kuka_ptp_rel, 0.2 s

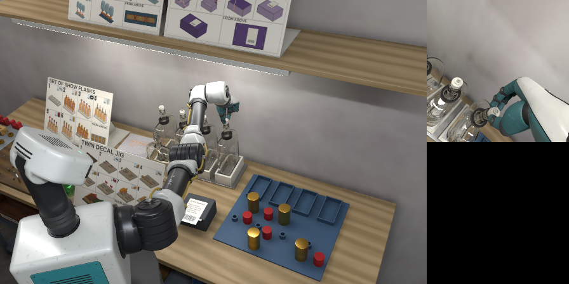R joints 68 20 32 0 -65 13, 679 -487 313, 0 0 -100, 88 -48 0, 13, tips 16 32 124, 24 58 126, 7 61 125, -10 43 56, -22 42 51. Torso joints 451. Base. Camera -634 -260 1328, 76 -10 -65, -19 -98 -8

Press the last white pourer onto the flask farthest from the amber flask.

PTP_REL {A1 -0.60, A2 -0.01, A3 0.05, A4 0.11, A5 0.51, A6 0.13}
GRIP(0.0)
